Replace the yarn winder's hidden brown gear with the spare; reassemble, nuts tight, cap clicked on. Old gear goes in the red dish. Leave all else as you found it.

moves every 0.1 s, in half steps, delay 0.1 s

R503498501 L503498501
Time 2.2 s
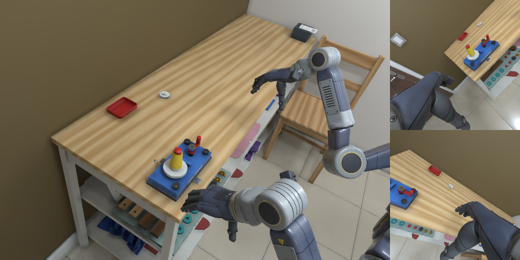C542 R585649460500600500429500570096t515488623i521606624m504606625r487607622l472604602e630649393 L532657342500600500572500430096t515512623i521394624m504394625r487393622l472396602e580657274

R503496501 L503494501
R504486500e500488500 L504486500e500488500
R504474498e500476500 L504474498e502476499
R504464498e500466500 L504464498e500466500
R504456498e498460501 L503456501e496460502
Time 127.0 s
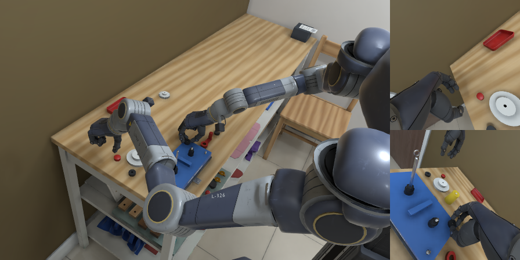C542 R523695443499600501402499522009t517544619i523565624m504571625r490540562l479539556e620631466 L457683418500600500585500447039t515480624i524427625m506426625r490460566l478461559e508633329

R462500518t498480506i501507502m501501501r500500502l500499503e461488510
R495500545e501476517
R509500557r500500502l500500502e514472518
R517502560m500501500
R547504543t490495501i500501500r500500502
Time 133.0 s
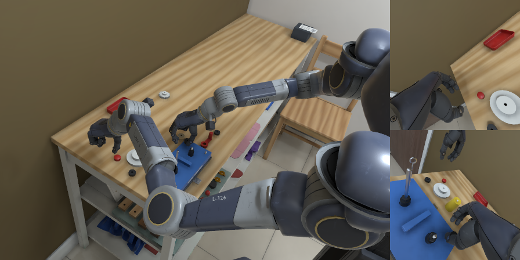C542 R517695447500600499402500520031t527522625i524568626m506568625r490540566l479539559e618632465 L457683417500600500585500447039t515480624i524427625m506426625r490460566l478461559e508633329

R544500542m500501500e544484505
R564500512t487511499e564496492
R541500469t496504499e537512484
R506498447t500501500e497524484
R492498430e480528484
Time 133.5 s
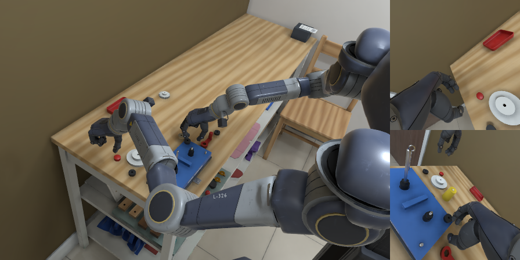C542 R527695450500600502402499522029t514526624i522572626m506568625r490540566l479539559e628632463 L457683418500600500585500447039t515480624i524427625m506426625r490460566l478461559e508633330

R484498418t501499500
R457498429i505493499
R437498464i503487498
R460498517i500497499m501496499
R496500547m500499500
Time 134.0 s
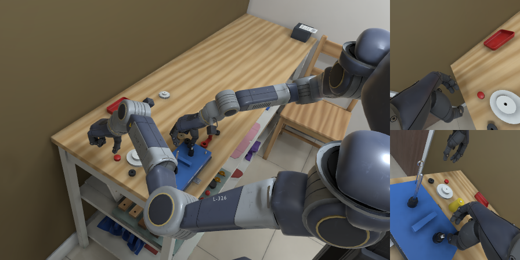C542 R516695442500600500402500520027t515525624i524566625m506569625r490540566l479539559e617636462 L456682416500600501585500448039t515480624i524427625m506426625r490460566l478461559e508633329

R511500561i500502500
R514500557e512474519
R521500524e518490506
R527502486t480504500e522510491
R521502482t480505499e516510491
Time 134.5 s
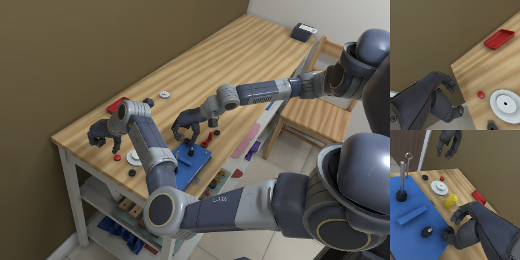C542 R521695447500600500402500521031t519523625i524568625m506568625r490540566l479539559e622634463 L457683417500600500585500447039t515480624i524427625m506426625r490460566l478461559e508633329

Rt491504499e503504497
Rt500501500
R501498493t504499500
Rt504503500i500498500m500496500
Rt502504500i500497500m500495500
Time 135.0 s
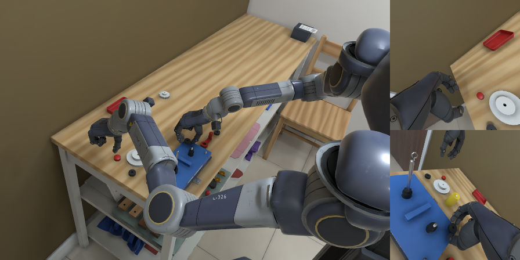C542 R522695446500600500402500520027t514526624i524568625m506568625r490540566l479539559e623634463 L457682417500600500585500447039t515480624i524427625m506426625r490460566l478461559e508633329

hold
R502500499t501501500i500497500m500495500
Rt501498500i500497500m500495500
Ri500497501m500501500
Ri500497500m500501499
Ri500496500
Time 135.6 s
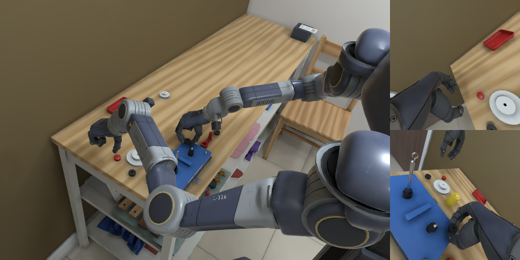C542 R521695446500600500402500520022t515527624i524563625m506563626r490540566l479539559e623634463 L457683417500600500585500447039t515480624i524427625m506426625r490460566l478461559e508633329

Ri500494500
Rt500505499i499498499m500498499
Rt501514497i498494498m500494498r500500498l500501498
Rt502522493i497490495m499490496r500500497l501500497
R501498497500494500500t501515496i498492497m500493498l501500497
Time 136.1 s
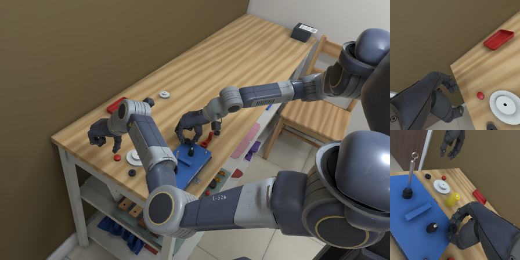C542 R521695446500600500402500520017t515530624i524561625m506563624r490540565l479539558e623634463 L457683417500600500585500447039t515480624i524427625m506426625r490460566l478461559e508633329

R503500497500468500500i499491497m500492498r500500497l501500498
R503500497500444500500r500500497l500500498
R503498497500446500500t500515495i499490497l500500498e463404557
R503496497500456500500t497518494i498488496m500492497r500500497l500500498
R503494497498464501500t496520493i498486495m500492496l500501498
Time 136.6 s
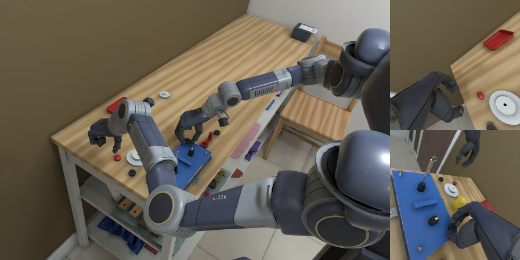C542 R522695447500600500401500485016t520530624i524562626m506560625r491540561l479539555e617616474 L457683418500600500585500447039t515480624i524427625m506426625r490460566l478461559e508633329

R502490495498468501500t495521493r500501497l500501498
R503482492500476500500l500501498
R504474494500486500500i497484495r499501498
R504460500499496503500
R511458515500504500500t499516495i497487496m499493497r499501499l500501499e511476506
